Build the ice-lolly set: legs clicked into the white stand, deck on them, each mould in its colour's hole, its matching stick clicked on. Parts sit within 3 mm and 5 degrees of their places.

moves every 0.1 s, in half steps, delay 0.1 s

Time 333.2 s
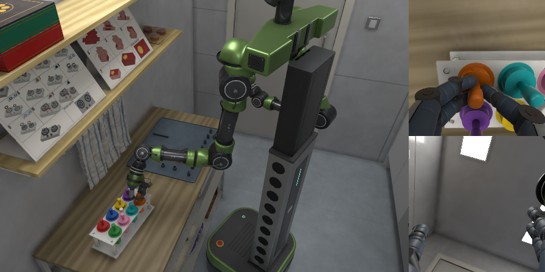C540 R553695645485402513576481438126t500425646i512574647m488574647e642735574 L423807509501600498449499414003t500512645i512491646m488492646e518755524

Lt500509501i500490501m500489501
Lt500508500i500493500m500491500
Lt500503500i500497500m500496500
Lm500499500
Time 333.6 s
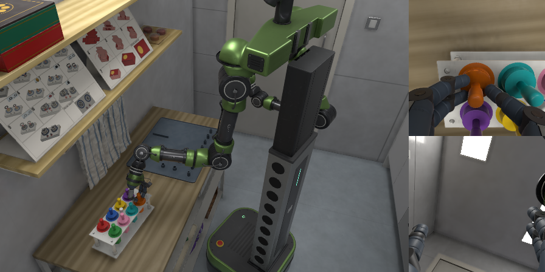C540 R554695645485402513576481438126t500425646i512574647m488574647e642735574 L424807509501600498449499414021t500520646i512481647m488481647e518755524

Lt500499500m500501500
hold
L502498500
L502494500
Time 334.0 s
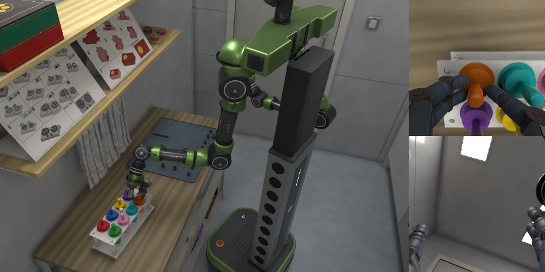C540 R553695645485402513576481438126t500425646i512574647m488574647e642735574 L423807509501600498449499414023t500521646i512481647m488481647e518755524

L502488500
L502468500
L502444498t500504500i500496500m500496500
L507416489t500512500i500488500m500488500
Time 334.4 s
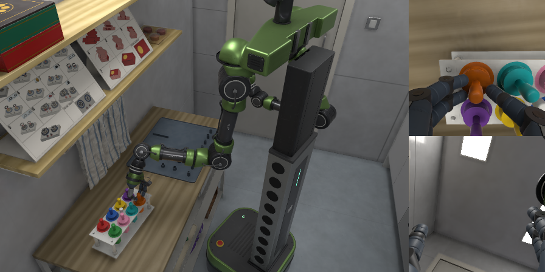C540 R553695645485402513576481438126t500425646i512574647m488574647e642735574 L424803509501600498449499414024t500521646i512480647m488480647e518755524

L515400474t500520500i500480500m500480500
L531406445t500525500i500475500m500474500
L546424417t500527500i500472500m500472500
L559446396502500500500t500521499i500478499m500478499
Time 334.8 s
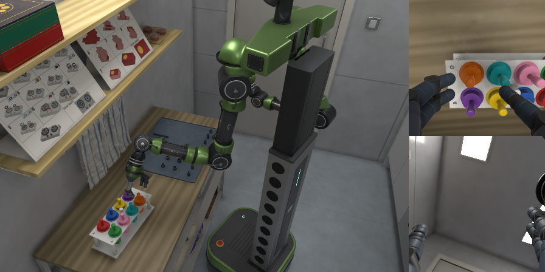C540 R553695645485402513576481438126t500425646i512574647m488574647e642735574 L426788503501600498449499414066t500542646i512459647m488459647e518755524

L564458385i500487499m500487499
L566464383
L564468385500500500500t500502500m500498500
L556472402
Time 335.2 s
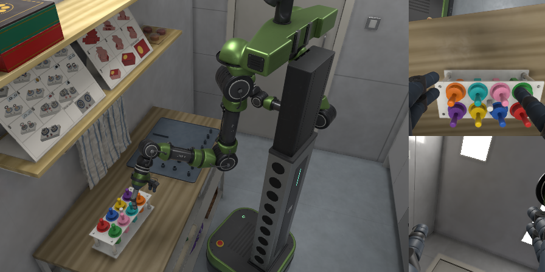C540 R554695645485402512576481438126t500425646i512574647m488574647e642735574 L437781484501600500449500414099t500559645i512443647m488443646e523755523

L543478425500500500500
L527486455
hold
hold
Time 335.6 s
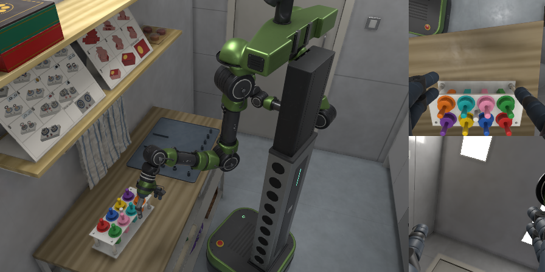C540 R554695645485402512576481438126t500425646i512574647m488574647e642735574 L444778472500600500449501414100t500559645i512443647m488442646e524755522

hold
hold
hold
hold
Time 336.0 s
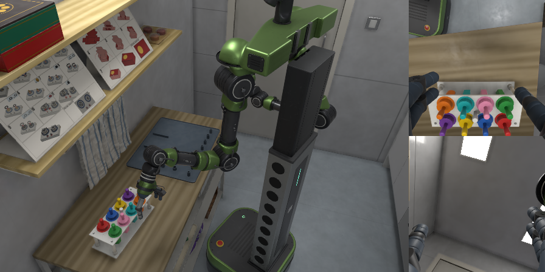C540 R554695645485402513576481438126t500425646i512574647m488574647e642735574 L444778471500600500449500414100t500559645i512443647m488442646e524755522

hold
hold
hold
hold
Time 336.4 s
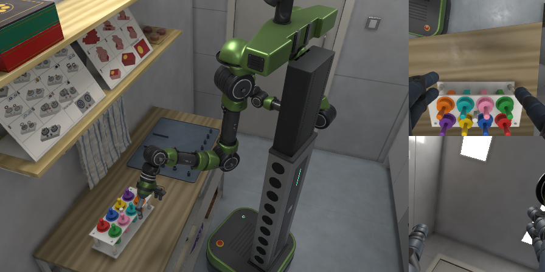C540 R554695645485402513576481438126t500425646i512574647m488574647e642735574 L444778471500600500449500414100t500559645i512443647m488442646e524755522

done
